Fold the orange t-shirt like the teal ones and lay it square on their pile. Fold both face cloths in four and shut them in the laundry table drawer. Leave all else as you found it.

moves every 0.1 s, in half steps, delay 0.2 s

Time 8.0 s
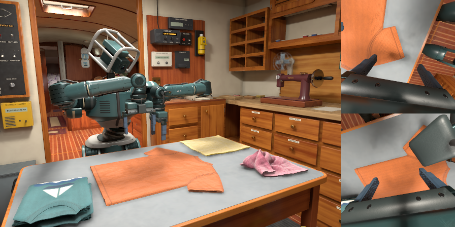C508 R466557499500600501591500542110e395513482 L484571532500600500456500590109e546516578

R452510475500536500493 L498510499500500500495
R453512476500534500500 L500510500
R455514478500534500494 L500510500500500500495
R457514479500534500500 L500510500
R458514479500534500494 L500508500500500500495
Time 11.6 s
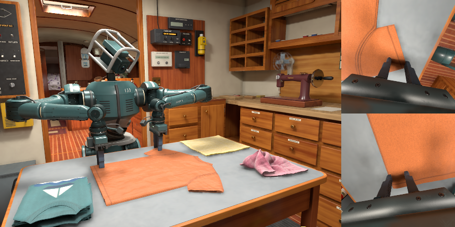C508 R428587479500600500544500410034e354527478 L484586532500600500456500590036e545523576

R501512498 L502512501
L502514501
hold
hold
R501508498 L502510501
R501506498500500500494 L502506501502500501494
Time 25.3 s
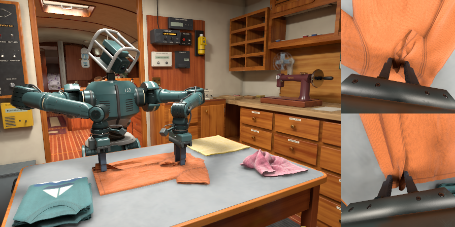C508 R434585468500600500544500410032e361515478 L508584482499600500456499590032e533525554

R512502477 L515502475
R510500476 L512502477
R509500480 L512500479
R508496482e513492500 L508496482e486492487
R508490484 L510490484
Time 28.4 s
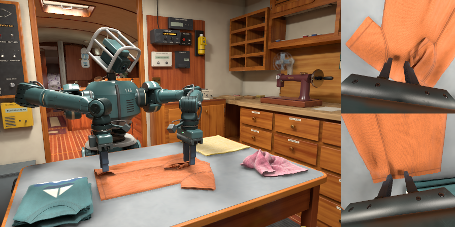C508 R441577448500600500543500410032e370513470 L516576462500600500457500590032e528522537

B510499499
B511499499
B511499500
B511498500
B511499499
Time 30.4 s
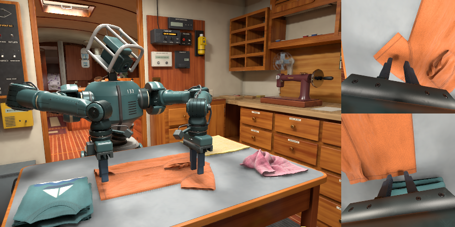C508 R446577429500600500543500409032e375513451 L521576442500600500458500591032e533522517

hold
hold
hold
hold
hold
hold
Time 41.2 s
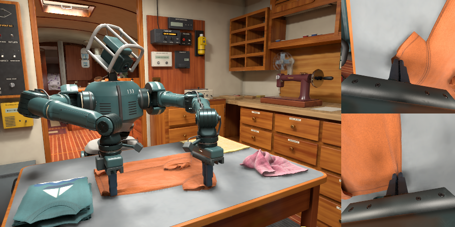C508 R455587422501600498542497409004e386519450 L528583432502600495458505591002e527527510

R498486506491500497500 L493460514494500498500e528472524
R498484506491500495500 L491460520494500498500e530470529
R497482508491500495500 L487456525492500497500
R495482509489500494500 L485456531492500497500
R494484513489500496500 L481456536492500497500
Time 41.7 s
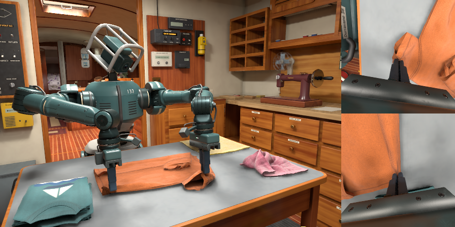C508 R454583424505599490541488410004e381516450 L526573436505599489459512590002e534521517

R494484513489500496500 L480458540492502497500
R493484514489500496500 L477460547491502497500
R492486516487500494500 L475464553492500497500
R492488518487500494500 L472470556492500497500
R492490518487500494500 L469476559493500496500e524478546
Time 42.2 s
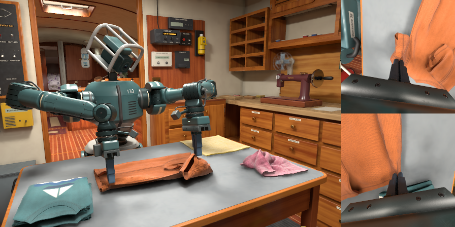C508 R452579427509597479541477411004e376512450 L522562447508598481460521589002e543515527

R492492518487500494500e481482506 L468484561491500495500
R491494520487500494500e485484506 L470490564491500497500
R491498520487500494500 L470498564492500497500
R491500520487500494500 L471506560492500497500
R492504518487500494500 L470514557493500496500
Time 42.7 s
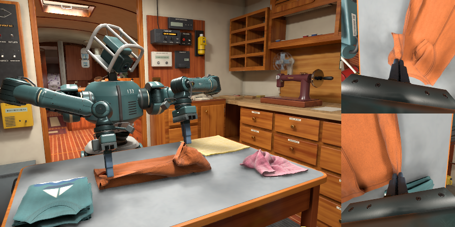C508 R450577432514594468539465415004e370508452 L515558463512595473460530587002e550510540

R494504517487500494500 L473520554491500497500
R493508514489500496500 L476526551492500497500
R493510514489500496500 L477532547492500497500
R494512513489500494500 L479536542493500496500
R496512511489500494500 L481538536493502496500
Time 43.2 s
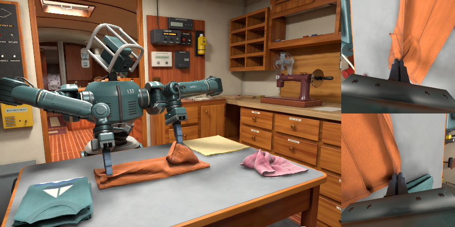C508 R448578437519589458537454419004e367508452 L508562477515592465461538584002e554512549

R497512509489502494500 L486536527495500496500
R497512508489500494500 L490538524494500498500
R498512506491500495500 L492538518494500498500
R499512504491500497500 L493534514494500498500
R499512504492500497500 L497530509495500496500e501508498
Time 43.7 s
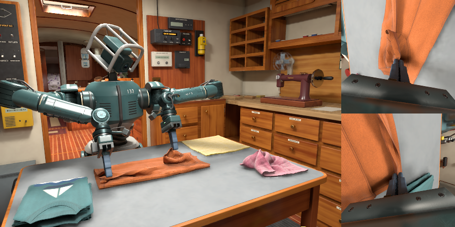C508 R447581439523583450534445424004e366510452 L504572485518589459463545581002e556517551

R499510502493500496500 L498528506
R500506500495500496500 L499522504496500499500
R500504500496500499500e504498499 L499516502496500499500
L499510502
R500502500498500499500
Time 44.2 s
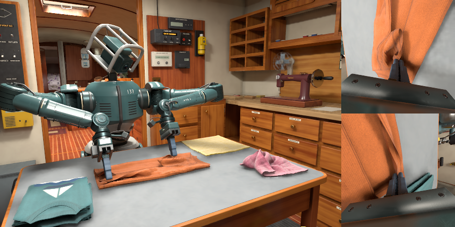C508 R447583440525579445533439428004e366513451 L504579487520587455464549579002e556520551

hold
hold
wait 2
R501500496 L501500496
R502500494 L504502495502500501500
R504502493 L504502493
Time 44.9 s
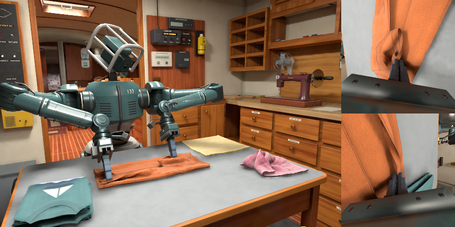C508 R447584440525579444532439428004e366513451 L503580487521587455464550579002e556521551

R504502495 L503502492504500501500
R504500495 L503502492
R502500494500500500510 L502502494504500501507
R502500494504500501505 L502500494505500504500
R501500496509500505508 L501500496507500504511
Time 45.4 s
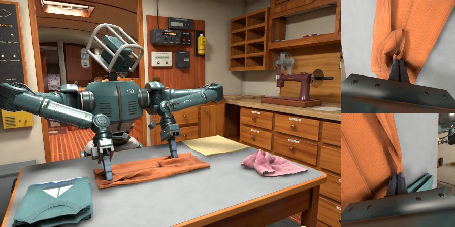C508 R448584438525579444532439428004e367513451 L504581485520588457464548580002e556521550

R501498496511500506500 L501498496507500504500
R501498498511500506510 L501498496508500503508
R501496498511500504500 L501498496509500503500
R500494500511500504508 L503498497509500503508
R500494500511500506500 L503496497509500505500
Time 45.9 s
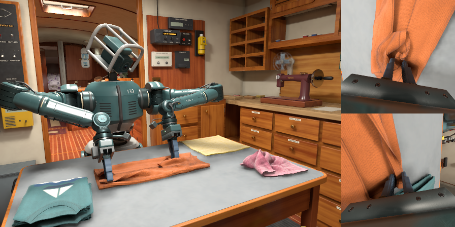C508 R448584437522583450535445424024e367512451 L505580484517591462462542583024e556520550

R500494500509500505500 L501496496507500504500
R500496500506500502500 L501498498
R500498500 L500500500502500501500
hold
hold
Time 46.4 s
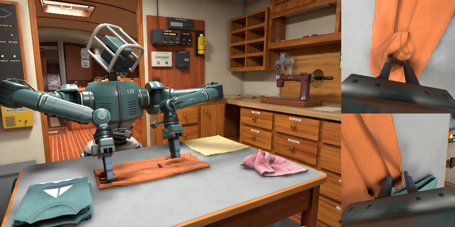C508 R448582437520588457536453420032e367510452 L505580483514594469461534586032e555519549

R501502498513500506500 L501500496509500503500
R499504497525500513500 L502502494518500508500
R498504499533500515500 L502502494521500512500
R497504503533500515500 L500504500523500512500
R496502507531500515500 L499502502524500510500
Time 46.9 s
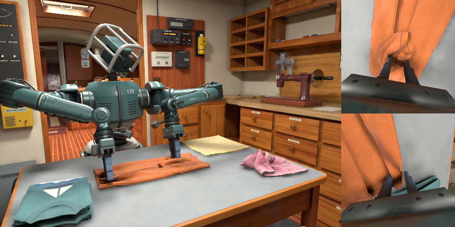C508 R448583437516592465538462416032e368510451 L505580483511596475460527588032e555519548

R495502509531500515500 L497502503522500510500
R495500509529500514500 L496500507518500508500
R496500511525500513500 L494500511516500508500
R492500516524500510500e515502499 L492500516514500507500
R491498520524500510500 L492500518514500507500
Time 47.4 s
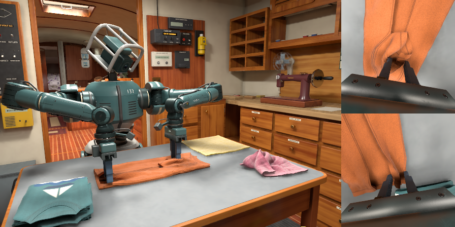C508 R447583439503600493541492409032e373512451 L505580483502600495459506591032e553520544

R490498522521500512500 L490500522514500507500e499498497
R490500522521500512500 L490500522513500506500e497492497
R488500521516502508500 L490500524509500503500e501498503
R488500521509502503500 L489502526506500502500e504502508
R490502524506500502500 L488504528504500501500
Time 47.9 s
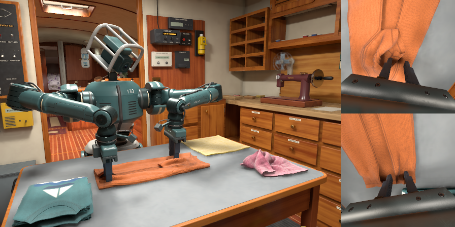C508 R445583444494599514541515410032e377513450 L502580489496600508459491591032e553519543

R490502524505500504500 L486504527504500501500
R490502522505500504500 L488502523504500501500
R492502518506500502500 L491500520
R494498513500500500500 L495496515
R495490509493500496500 L496492511496500499500
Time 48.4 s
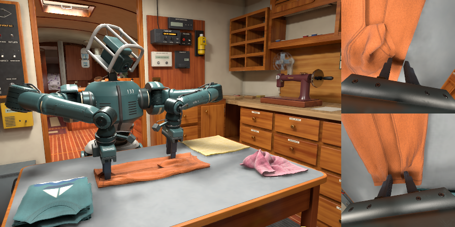C508 R442583450491597520540522411032e376514450 L499581495495599512459487590032e554520544

R498482506489500494500 L496482507494500498500
R499476504487500494500 L496474505494500498500
R499470502487500495500 L499466504494500498500
R500468500489500496500 L499466502494500498500
R500478500 L500478500
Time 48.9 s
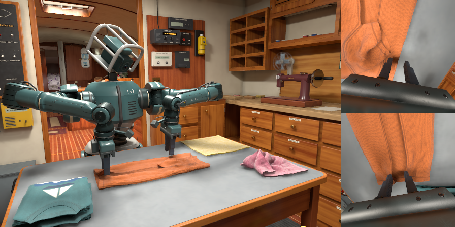C508 R441580452494599515541516410032e372512451 L498578498496599509459490591032e554518547

R500492500 L500492500
R500498500500500500500
hold
R499500502501502498500 L498500495500502500500
R492500510499514497500 L494496468498514499500
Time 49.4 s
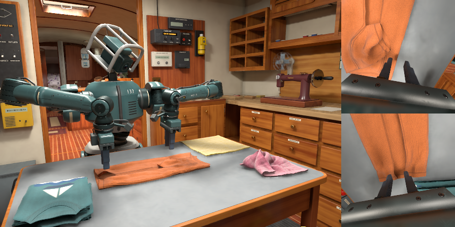C508 R441575452495599510541511409032e370509452 L498573498497600506459493591032e554516548

R487500521498526495503 L490492442497526501503
R485498525496532492500 L487492428497532501500e475492445
R485498525496534492500 L483492426497534501500e471492443
R485498525496534494500 L482494428496534501500e468496445
R483498524496534494500 L482496430495534502500e469502449
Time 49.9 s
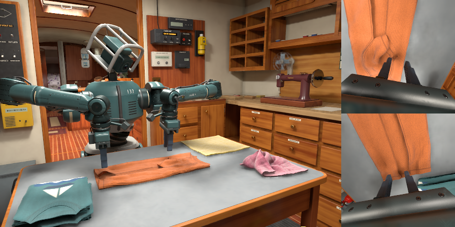C508 R439575456500600508527508404035e366508452 L496572489497600506473493596035e551516540

R487498521496534492500 L481496432495534502500
R489500520496534492503e473486510 L478496435495534502503
R489500520496534494500e478486509 L475498438496532501500
R490498518496532494500 L473498442496532501500
R491498514496534492500 L472498446497534503500
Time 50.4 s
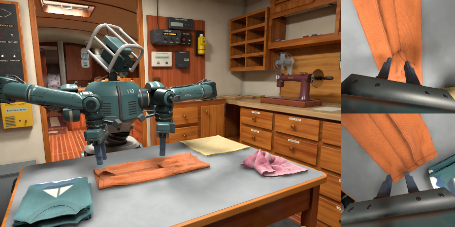C508 R436575461508600503496503400035e358506455 L491570471497600505504495600037e542516526

R492500512496534492500 L471498450497534503500
R494500511496534492500 L468500453495534502500
R495500509496532494500 L466500459496532501503
R496500505496534494503 L462500464496532501500
R497500501496534494500 L458500469497532503500e461500472
